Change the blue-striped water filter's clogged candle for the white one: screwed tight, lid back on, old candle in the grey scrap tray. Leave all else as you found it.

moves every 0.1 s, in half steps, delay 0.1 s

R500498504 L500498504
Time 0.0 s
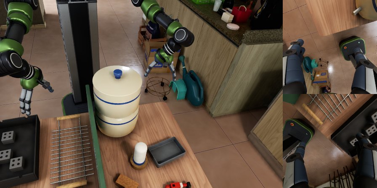C542 R406650399500600500465500406126t500425646i512574647m488574647e384568465 L539647455500600497400501508126t500575645i512426647m488426647e507571525

L507498509500498500500
L521498518500494500500
L545498534500488500500
L572498552500482500500
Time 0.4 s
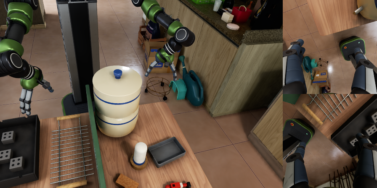C542 R406650399500600500465500406126t500425646i512574647m488574647e384568465 L540647457500600497400501506126t500575645i512426647m488426647e508571525

L589498564500478500500
L597498568500476500500
L583498559500478500500
L564498545500484500500
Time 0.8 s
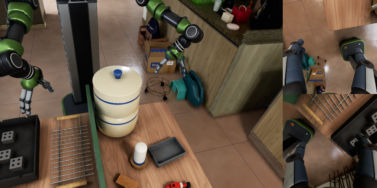C542 R406650400500600500465500406126t500425646i512574647m488574647e384568465 L554647466500600497400500494126t500575645i512426647m488426647e513572530

L538498529500490498500
hold
hold
L500498504
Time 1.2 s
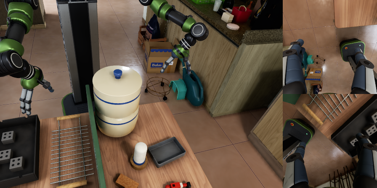C542 R406650400500600500465500406126t500425646i512574647m488574647e384568465 L561647471501600497401501489126t500575645i512426647m488426647e517571533

hold
hold
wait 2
L496496504
L496494504
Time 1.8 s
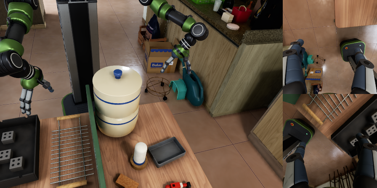C542 R406650400500600500465500406126t500425646i512574647m488574647e384568465 L561647471501600497401501488126t500575645i512426647m488426647e517571533

hold
hold
hold
hold
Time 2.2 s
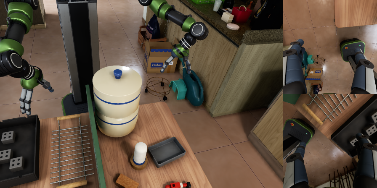C542 R406650400500600500465500406126t500425646i512574647m488574647e384568465 L561647471501600497401501489126t500575645i512426647m488426647e516572533

B500501499
B500503497
B499507494
B499511490
B499515486
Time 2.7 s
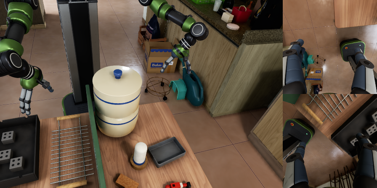C542 R405650400500600500464500407126t500425646i512574647m488574647e384568465 L561647470501600498401501489126t500575645i512426647m488426647e517572533

B499519483
B499523480
B498526477
B498529473
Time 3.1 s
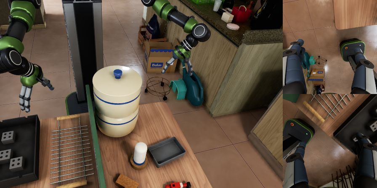C542 R404650404500600500460500408126t500425646i512574647m488574647e386568470 L563647467501600497400501494126t500575645i512426647m488426647e522572532

B498532470
B499536467
B498540465
B498543462
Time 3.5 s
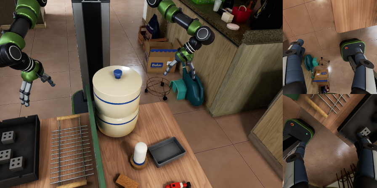C542 R402650412500600500452500412126t500425646i512574647m488574647e389568479 L565646461501600497400501502126t500575645i512426647m488426647e530572529

B498546459
R502496504 B498548456
B498551453
B498554451
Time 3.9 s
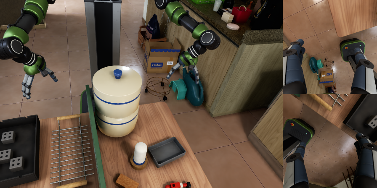C542 R400650422500600500442500418126t500425646i512574647m488574647e395568491 L568647453501600497401501514126t500575645i512426647m488426647e541572524

B498557449
B498559447
B498561444
B498564442
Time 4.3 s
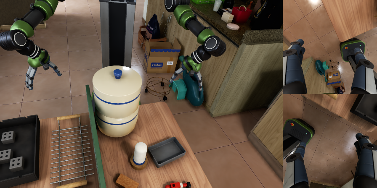C542 R399650434500600500433500426126t500425646i512574647m488574647e405568504 L570647443500600497403501526126t500575645i512426647m488426647e554571516

B498566441
B498567439
B498569438
B499570436
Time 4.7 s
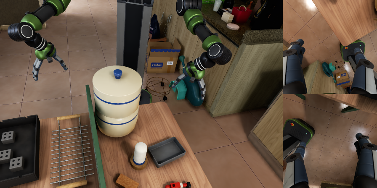C542 R402650451500600500420500440126t500425646i512574647m488574647e418568517 L571647428500600497410501544126t500575645i512426647m488426647e567571504

B499572435
B499573434
B498574433
B498574433
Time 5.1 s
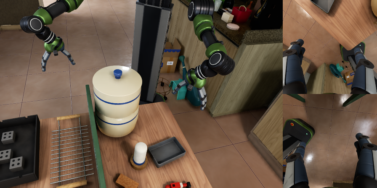C542 R406650467500600500410500456126t500425646i512574647m488574647e435568529 L569647413499600497420501560126t500575645i512426647m488426647e579571489

B498575432
B499575432
B499575432
B499575432
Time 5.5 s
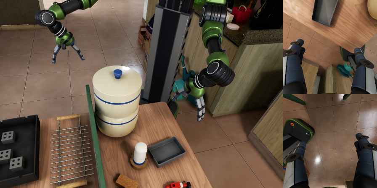C542 R415650483500600500403500474126t500425646i512574647m488574647e455568539 L564646399499600497433501574126t500575645i512426647m488426647e588571471

B498575432
B499575432
B498574433
B499573434
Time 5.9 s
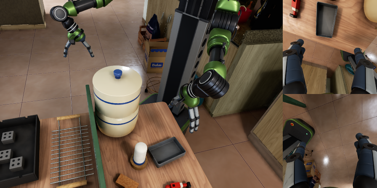C542 R426650497500600500400500493126t500425646i512574647m488574647e476568544 L555647385498600498448501586126t500575645i512426647m488426647e593571452

B498572435
B499571436
B498570436
B498568438
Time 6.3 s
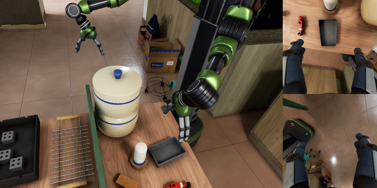C542 R439650508500600500401500512126t500425646i512574647m488574647e497568545 L546647374498600498465501594126t500575645i512426647m488426647e595571432

B498567440
B498565442
B498563443
B498560445
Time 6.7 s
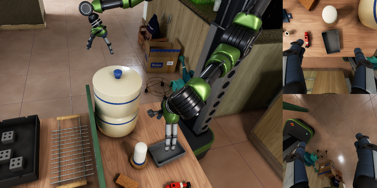C542 R453650516500600500404500529126t500425646i512574647m488574647e517568542 L535647366498600499482501598126t500575645i512426647m488426647e594571414

B498558447
B498555450
B498553452
B499550455
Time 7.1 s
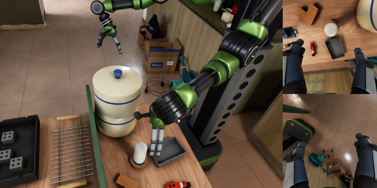C542 R465650520500600500409500542126t500425646i512574647m488574647e533568537 L525647360497600499496501600126t500575645i512426647m488426647e590571399

B498547457
B498544460
B498541463
B498538466
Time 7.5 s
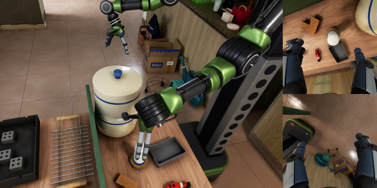C542 R477650523500600500416500554126t500425646i512574647m488574647e546568531 L515647356497600499510501600126t500575645i512426647m488426647e585571387

B498535468
B498531471
B499528475
B499524479
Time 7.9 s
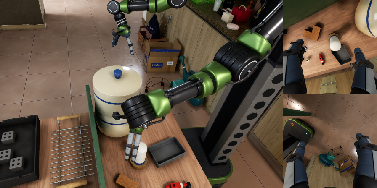C542 R485650524500600500421500561126t500425646i512574647m488574647e555568526 L508647355497600500518501598126t500575645i512426647m488426647e580572379

B499521482
B499516484
B499513488
B499509491
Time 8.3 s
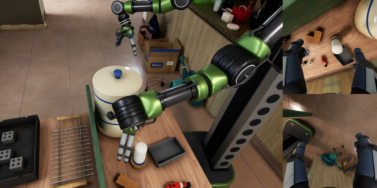C542 R491650524500600500425500566126t500425646i512574647m488574647e559568522 L503647353497600500524501597126t500575645i512426647m488426647e577572374

B499506495
hold
hold
hold
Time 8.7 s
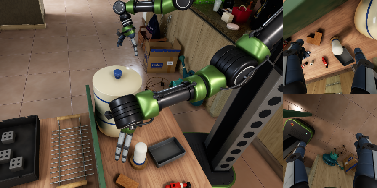C542 R493650524500600500426500567126t500425646i512574647m488574647e561568521 L502647354497600500526501597126t500575645i512426647m488426647e576572372

hold
hold
hold
R499490482500502506500t500501500i500499500m500499500
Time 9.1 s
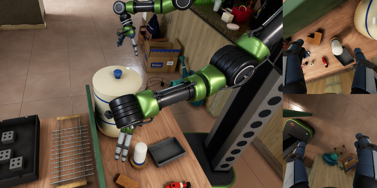C542 R492650525500600500426500567126t500425646i512574647m488574647e561568521 L502647354497600500526501597126t500575645i512426647m488426647e576572372

R495482461497506512500t500510500i500490500m500490500
R488468427494510520500t500512500i500488500m500488500
R482454398494514528500t500511499i500489499m500489499
R483438370489516531500t500510499i500490499m500490499
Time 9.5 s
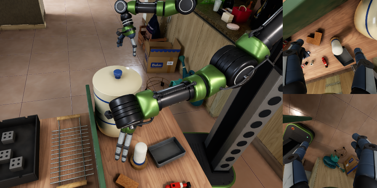C542 R491647517493600498429496570111t500435646i512563647m488563647e565572518 L502647354497600500526501597126t500575645i512426647m488426647e576572372

R486424354487516533500t500511500i500489500m500489500
R493412345485512531500i500494500m500494500
R497406343484510527500t500510501i500493501m500493501
R501404346482508521500t500503500i500497500m500497500
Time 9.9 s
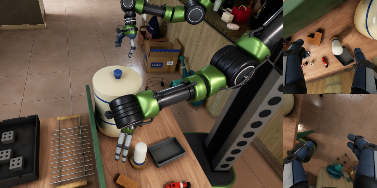C542 R488635494475597494436489576089t500447646i512553647m488553647e576581510 L502647354497600500526501597126t500575645i512426647m488426647e576572372

R501406348481508516500t500507500i500494500m500494500
R503408346481506510500t500520498i500484499m500484499
R503410344483504509500t500504500i500497500m500497500
R503414340484502505500t500495500i500502500m500502500
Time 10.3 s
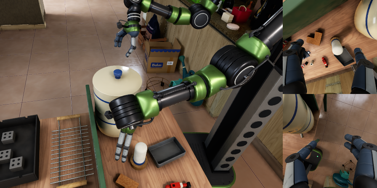C542 R488620468467593486440491580065t500460645i512542647m488542647e581583503 L502647354497600500526501597126t500575645i512426647m488426647e576571372

R505422338486502503500
R506432334488500499500
R506440332490500499500
R507452342492500497500
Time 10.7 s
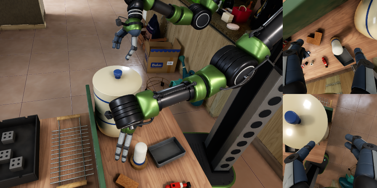C542 R488609444465592480441495581078t500452646i512547647m488547647e578580494 L502647354497600500526501597126t500575645i512426647m488426647e576571372

R508462360494500498500
R507472394
R506478426496500500500
R503486460
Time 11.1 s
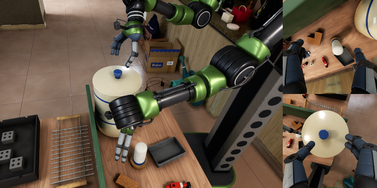C542 R490602420467592477441499581079t500451646i512547647m488547647e573574483 L502647353497600500526501597126t500575645i512426647m488426647e576572372

hold
R502496498
hold
hold
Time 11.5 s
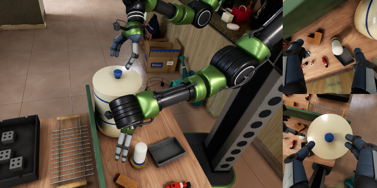C542 R490600414467591476441500581079t500451646i512547647m488547647e572573481 L502647354497600500526501597126t500575645i512426647m488426647e576572372

hold
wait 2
R503496506
hold
hold
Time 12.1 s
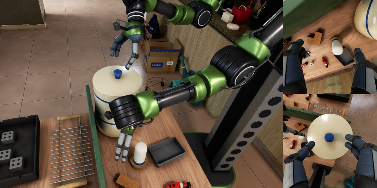C542 R490600415467591476441500581079t500451646i512547647m488547647e573573481 L502647353497600500526501597126t500575645i512426647m488426647e576572372

R504498504
R504498502
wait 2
R502514498t500508500i500492500m500492500
R498532496500500498500t500511500i500488500m500488500
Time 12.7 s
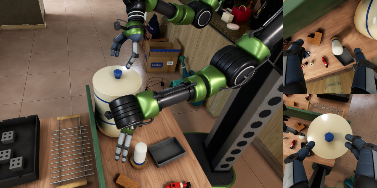C542 R490600415467591476441500581079t500451646i512547647m488547647e573573481 L502647354497600500526501597126t500575645i512426647m488426647e576572372

R495554492t500506500i500495500m500495500
R491564487t500508499i500493500m500493500
R489562487t500503500i500497500m500497500
R491550489t500510498i500492499m500492499
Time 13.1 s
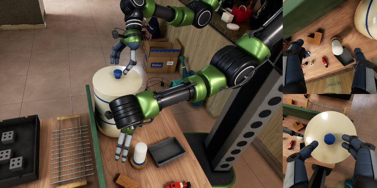C542 R489607413468592476441500581062t500460646i512539647m488539647e572573481 L502647354497600500526501597126t500575645i512426647m488426647e576572372

R494530496t500521495i500483497m500483497
Rt500499500i500501500m500501500
Ri500505501m500505501
Rt500487502
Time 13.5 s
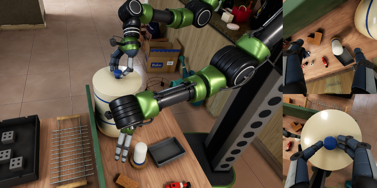C542 R487614412468592476441500581041t500471644i512530646m488530646e572572480 L502647353497600500526501597126t500575645i512426647m488426647e576572372

Rt500495501
hold
Rt500509500i500491500m500491500 Lt500491500i500509500m500509500
Rt500512500i500488500m500488500 Lt500488500i500512500m500512500
Rt500512500i500488500m500488500 Lt500489500i500511500m500511500
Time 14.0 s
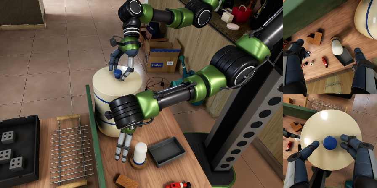C542 R487614412468592476441500581055t500463645i512535647m488535647e572572480 L502647354497600500526501597126t500575645i512426647m488426647e576572372

Rt500512500i500487500m500487500 Lt500489499i500511499m500511499
Rt500504499i500496499m500496499 Lt500489500i500511500m500511500
Rt500513495i500490496m500490496 Lt500492500i500505500m500505500
Rt500524489i500483493m500481492 Lt500491501i500507501m500507501
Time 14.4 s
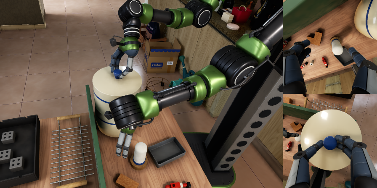C542 R487614412468592476441500581029t500476646i512522647m488523647e572572480 L502647354497600500526501597100t500560646i512442647m488442647e576572372

Rt500530485i500477491m500475490 Lt500498500i500503500m500503500
Ri500478491 Lt500492500i500507500m500507500
Ri500477491m500474490 Lt500479498i500517499m500517499
Lt500496500i500503500m500503500
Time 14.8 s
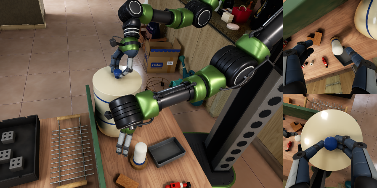C542 R487614412468592476441500581025t500479644i512520646m488522646e572572480 L502647353497600500526501597084t500551646i512450647m488450647e576572372

Lt500506500i500496500m500496500
hold
hold
hold
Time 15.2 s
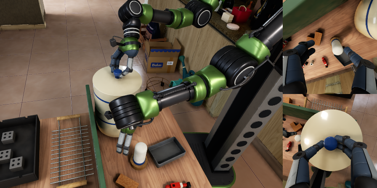C542 R487614412467592476441500581025t500479644i512520646m488522646e572572480 L502647354497600500526501597079t500548646i512452647m488452647e576572372

hold
R504486502 L500494506498506504500
R504470502 L495492510497516510500
R514454503 L488486519492532521500
R528442504500498500500 L480480528489552533500
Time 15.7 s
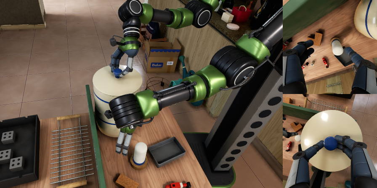C542 R487613412468592476441500581025t500479644i512520646m488522646e572572480 L501646354495600499529502596083t500550646i512450647m488450647e576572373

R562442505500496500500 L471472536484570545500
R600448506500492500500 L464464543484586553500
R636462509500490500500 L462458547483596555500
R662474511500486500500 L460452549484604553500
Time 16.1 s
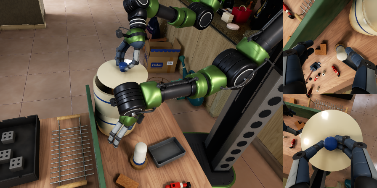C542 R492606412468592476440500580025t500479644i512520646m488522646e576575481 L497644358477597497553515584083t500550646i512450647m488450647e582577378

R675490514500486502500 L462448549484608549500
R681504517500484504500 L464446549484610543500
R675532520500486502500 L466444549485612537500
R661562523500486502500 L470440550483614533500
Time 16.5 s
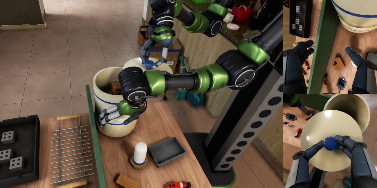C542 R521602414468591473434499575025t500479644i512520646m488522646e593586487 L489635366449585513583544534083t500550646i512450647m488450647e584580382

R632600525500490498500 L476440550482616529500
R600632524500492496500 L482442553482616527500
R566656524500494496500 L486446553480616522500
R540668523500496496500 L489452555480616520500
